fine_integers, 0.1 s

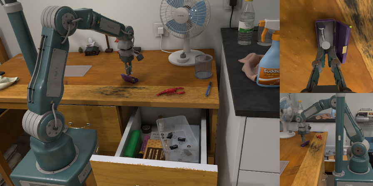R 217 464 975, -2 -4 -100, -49 -87 5, 4. Camera 559 -594 1514, -23 82 -51, 97 21 -11
21658,46350,97510,29943,-7891,-162,352

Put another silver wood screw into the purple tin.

21672,46299,96273,29950,-7894,-157,0
